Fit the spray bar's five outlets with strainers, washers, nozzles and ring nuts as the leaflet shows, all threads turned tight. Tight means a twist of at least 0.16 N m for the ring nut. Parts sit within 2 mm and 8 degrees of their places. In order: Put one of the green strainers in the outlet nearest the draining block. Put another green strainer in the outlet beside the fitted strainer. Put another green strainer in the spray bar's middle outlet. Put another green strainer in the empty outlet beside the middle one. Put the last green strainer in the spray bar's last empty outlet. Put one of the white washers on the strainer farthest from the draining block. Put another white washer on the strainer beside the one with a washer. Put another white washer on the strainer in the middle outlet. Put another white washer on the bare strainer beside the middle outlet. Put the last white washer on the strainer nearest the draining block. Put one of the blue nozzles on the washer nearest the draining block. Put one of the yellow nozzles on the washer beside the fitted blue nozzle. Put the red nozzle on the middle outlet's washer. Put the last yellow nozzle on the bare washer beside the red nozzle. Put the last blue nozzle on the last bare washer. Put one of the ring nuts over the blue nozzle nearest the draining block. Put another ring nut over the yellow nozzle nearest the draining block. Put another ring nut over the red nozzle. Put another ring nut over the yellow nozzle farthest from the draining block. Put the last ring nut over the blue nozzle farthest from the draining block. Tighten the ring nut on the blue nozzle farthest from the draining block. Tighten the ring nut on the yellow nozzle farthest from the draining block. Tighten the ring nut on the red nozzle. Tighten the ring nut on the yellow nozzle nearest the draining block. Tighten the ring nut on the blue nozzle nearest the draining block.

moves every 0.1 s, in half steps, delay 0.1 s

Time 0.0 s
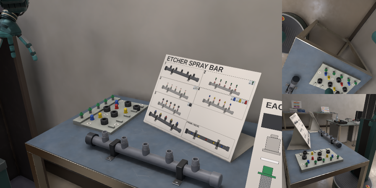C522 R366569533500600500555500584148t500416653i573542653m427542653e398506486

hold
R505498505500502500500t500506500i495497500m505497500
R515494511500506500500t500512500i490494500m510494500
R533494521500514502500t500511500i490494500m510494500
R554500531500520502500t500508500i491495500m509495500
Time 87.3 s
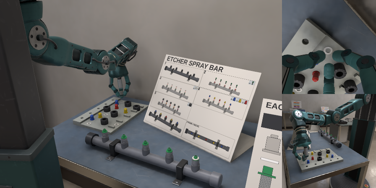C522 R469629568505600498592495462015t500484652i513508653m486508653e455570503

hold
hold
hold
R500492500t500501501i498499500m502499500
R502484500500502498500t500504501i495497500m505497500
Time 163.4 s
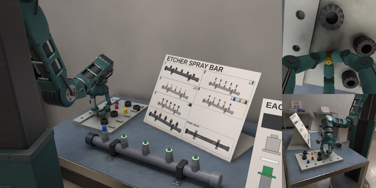C522 R447634529500600500568500427012t500486653i512507653m487507653e432580456

Rt500507496i490494494m510494494
Rt500508496i489494494m511494494
hold
hold
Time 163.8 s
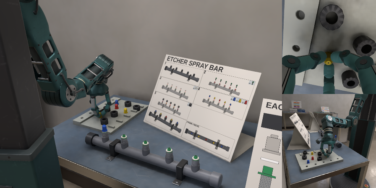C522 R447634529500600500568500427010t500486652i511506652m488507652e432580456

R500488500
R502474498
R507462484500504500500
R515458464500508500500
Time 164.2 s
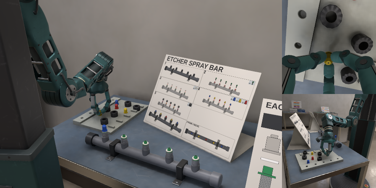C522 R447631528500600500568500427010t500486652i511506652m488507652e432580456

R525456439500514500500
R533458419498520500500
R540460405498526500500
R543464398498532500500
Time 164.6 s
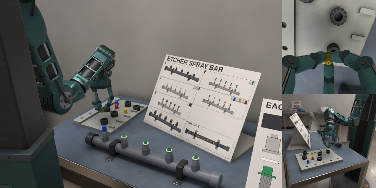C522 R453621514500600500559501419010t500486652i511506652m488507652e431582448

R544468392498536500500
R544470392498538500500
R546472392498542498500
R546476392498546498500
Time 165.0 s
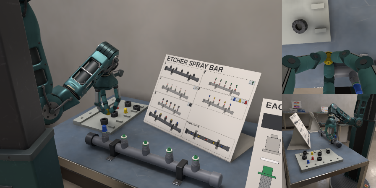C522 R463614492499600501535501406010t500486652i511506652m488507652e425584436

R546478392498550498500
R546480392498552500500
R541484401498552500500
R538488412496548499500
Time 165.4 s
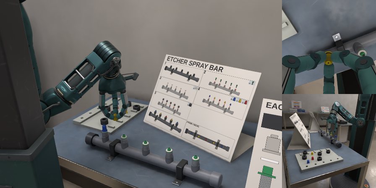C522 R473609469499600502499502400010t500486652i511506652m488507652e419584432

R529494428496538499500
R523500446498528500500
R513506468498518500500
R507510486
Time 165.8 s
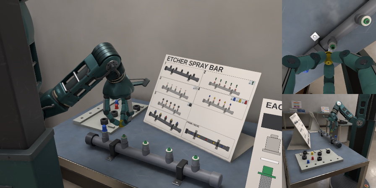C522 R479608455499600501473501404010t500486652i511506652m488507652e417584433

hold
hold
hold
R502514500
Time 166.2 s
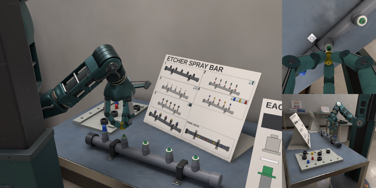C522 R479609454499600500471500404010t500486652i511506652m488507652e417584433

R504526499
R502526500
R500520500
R500516500
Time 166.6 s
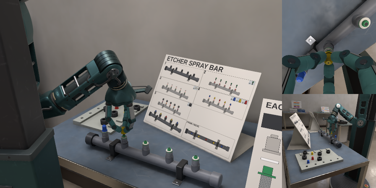C522 R479614454499600500471500404010t500486652i511506652m488507652e415584433

R500512500
R500510500
R500510500
hold
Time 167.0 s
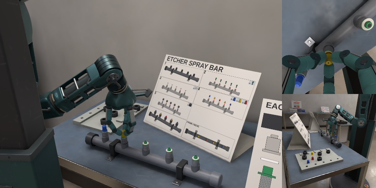C522 R479617454500600500472500404010t500486652i511506652m488507652e414584433

Ri491494494m510493494
hold
hold
R500502500500502500500t500504499i495497498m505497498
R500502500500504500500t500499500i500500501m500500501
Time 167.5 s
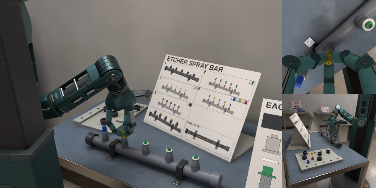C522 R479617454500600500471500404010t500486652i511506652m488507652e414584433

R500500500500506500500i501500500m499501500
R500500500t500498500i501501500m499501500
R500490500500502500500t500498499i502501499m498501499
R498476502t500497500i502501500m498501500
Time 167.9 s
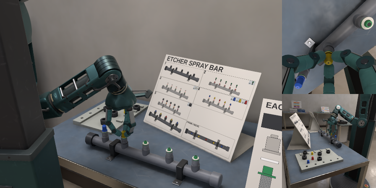C522 R479617454499600500468500405014t500484652i512507652m486508653e413584433

R498466521500492500500i503502500m497501500
R495466544500480500500i503502500
R489474572500468500500t500499500
R484486596500460500500t500499500i502501500
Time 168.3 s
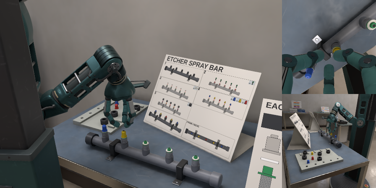C522 R479610460500600500478500403020t500482652i515509652m484509652e417584433

R484496612500456500500
R482504621500456502500
R480508623502460502500
R481510625502464502500m499500500
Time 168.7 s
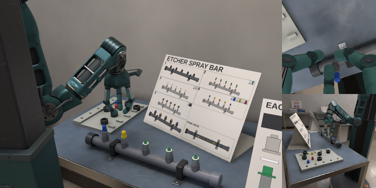C522 R475610484500600499509499400022t500481652i517510652m484509652e426584436

R480514623502466500500
R482516623504470499500
R482518623504474501500
R482520623502476502500
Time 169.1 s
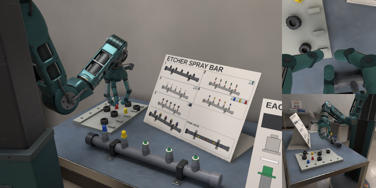C522 R470613510500600499533499405022t500481652i517510652m483510652e435582447

R482524623502480502500
R483528618502482500500
R485530606502484500500
R486530593504488499500
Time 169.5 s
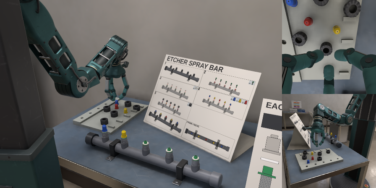C522 R466618536500600498547499412022t500481652i517510652m483510652e441576464

R489530570504492499500
R494530548502494500500
R498526527
R500520510
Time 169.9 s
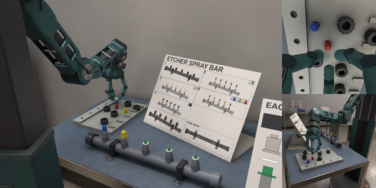C522 R464625550500600499552499415022t500481652i517510652m483510652e443570476

hold
R502504500
hold
hold
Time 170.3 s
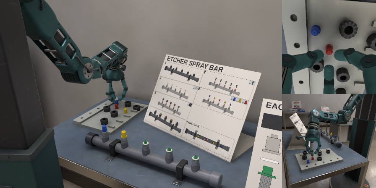C522 R464626550500600499552499414022t500481652i517510652m483510652e443569477

R500516498
R500530498
R500532498
R500526500
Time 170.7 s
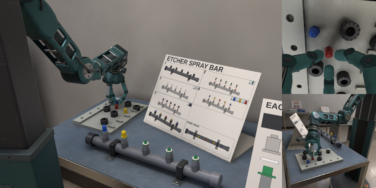C522 R464631550500600499552499414022t500481652i517510652m483510652e443569476

R500520500
R500512500
hold
R500502500
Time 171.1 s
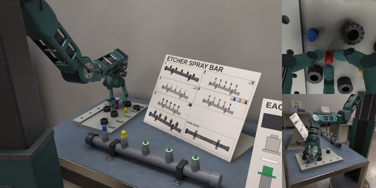C522 R464634550500600499552500414022t500481652i517510652m483510652e443569477

hold
hold
Rt500502500i498499500m502499500
Rt500504500i497498500m504498500
Rm504498500
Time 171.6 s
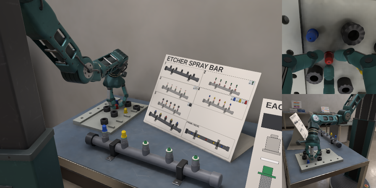C522 R464634550500600500552500414021t500481652i517510652m483510652e444569477

Rt500504501i496498501m504497500
Rt500504501m504497500
Rt500505500i496498500m505497500
Rt500502498i497498498m503498498
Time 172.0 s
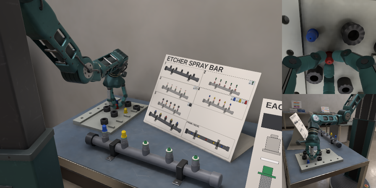C522 R464634550500600500552500414012t500486653i513508653m487507653e444569477

Rt500505497i493496496m507496496
Rt500508495i489494493m511494493
Rt500509495i489493493m511494493
Rt500509496i489494494
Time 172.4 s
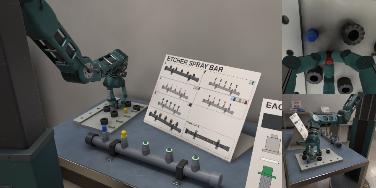C522 R464634550500600499552500414010t500487652i512507652m489507652e444569477

Rt500508496
hold
hold
R500488500
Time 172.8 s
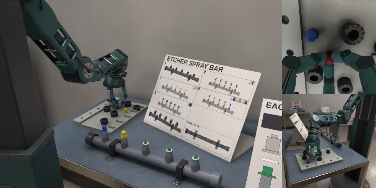C522 R464634550500600499552500414010t500487652i512507652m489507652e444569477

R501474496
R507468476500504500500
R516468451500508500500
R525466427500512500500
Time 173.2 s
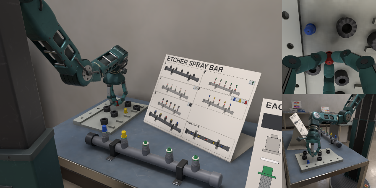C522 R465629547500600500550500413010t500487652i512507652m489507652e443570475

R529464410500516500500
R534466396500520500500
R537468389498522500500
R536472387498526500500
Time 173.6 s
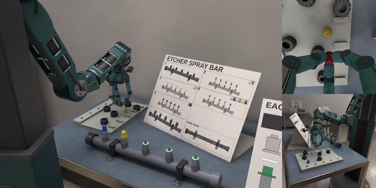C522 R472622527500600501539501408010t500487652i512507652m489507652e441577460

R536474385498528500500
R536476384498530500500
R535476382498532500500
R535478382498534500500
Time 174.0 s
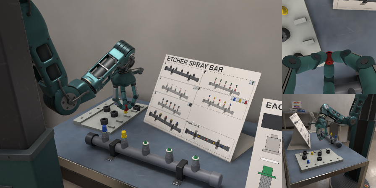C522 R479616502500600501518501402010t500487652i512507652m489507652e436582446

R535482382498538500500
R534484384498540500500
R533484382496542501500
R535484382496544501500
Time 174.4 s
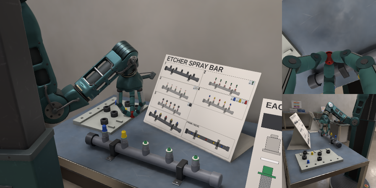C522 R487612477500600501490501400010t500487652i512507652m489507652e431583437

R535486382498546498500
R531490393498542498500
R528492406498538500500
R522494423498532500500
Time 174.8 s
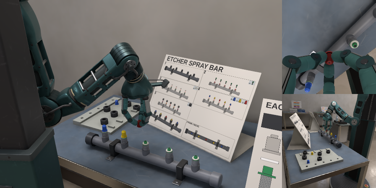C522 R493609455500600501463501407010t500487652i512507652m489507652e429584434

R518498443498524500500
R511504467498514498500
R506510482
R503508493498502500500
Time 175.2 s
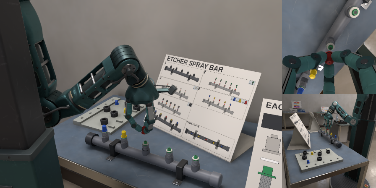C522 R497609443500600501446501416010t500487652i512507652m489507652e430584433

hold
R500500502
hold
hold
hold
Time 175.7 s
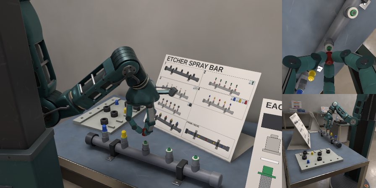C522 R497609442500600500446500416010t500487652i512507652m489507652e430584433

R500512500
R500524500
R500526500
R500520500
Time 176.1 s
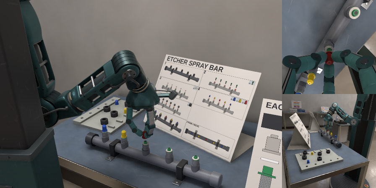C522 R497612442499600500446500416010t500487652i512507652m489507652e429584433

R500516500
R500514500
R500512500
R500510500
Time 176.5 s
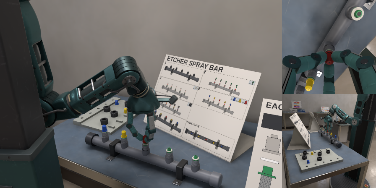C522 R497616442500600500446500416010t500487652i512507652m489507652e427584433

hold
hold
hold
R500500500500502500500t500504498i495497497m505497497
R500500500500504500500t500501500i499500500m501500500
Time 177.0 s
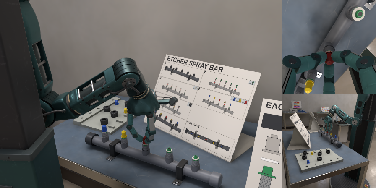C522 R497617442500600500446500416010t500487652i512507652m489507652e427584433

R500500500500504500500t500499500i501500500m499500500
R500498500500504500500t500498500i501501500m499501500
R500490500t500498500i502501500m498501500
R498476502t500497500i502501500m498501500
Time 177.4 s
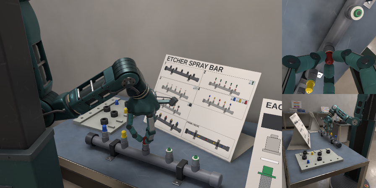C522 R497617442500600500443500418013t500485652i513508652m487507652e426584433

R498464519500492500500t500497500i503502500m497502500
R498462539500484500500t500497500
R495476571500474500500
R491492596500464500500m499501500
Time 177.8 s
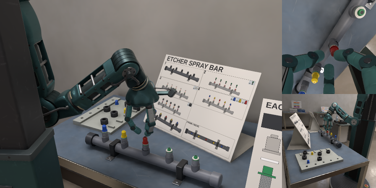C522 R497611445500600500446500416019t500482652i516509652m485509652e429584433

R484506612500456500500t500499500
R479514619500454500500
R476516622502456502500
R474516621502458502500
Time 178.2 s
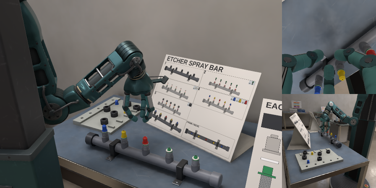C522 R493611469500600499475499403022t500480652i517510652m483510652e433583436

R471516619502460500500
R469518620502462500500
R467518620502466502500
R467520620502468502500
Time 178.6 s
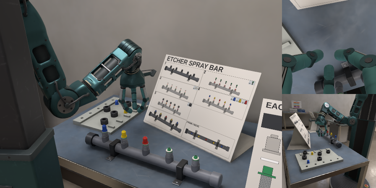C522 R487614494500600499505499400022t500480652i517510652m483510652e437582444

R469522620504470499500
R469522618504472499500
R470524607502476502500
R475524592502480502500
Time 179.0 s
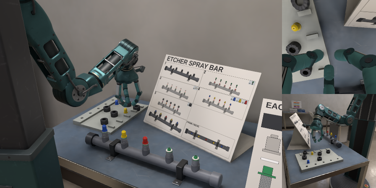C522 R480619520500600499527499404022t500480652i517510652m483510652e442578456

R481524572502486500500
R487524552502490500500
R494522528
R498518511
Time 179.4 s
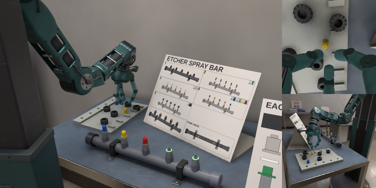C522 R475623535500600499538499407022t500480652i517510652m483510652e445574466

R500510502502500500500
hold
hold
hold
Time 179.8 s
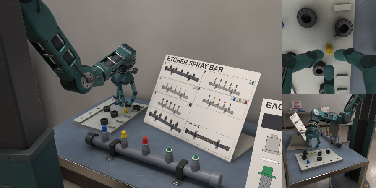C522 R475626537500600500539500408022t500480652i517510652m483510652e445574467

R500516500
R500530498
R500534498
R500528500
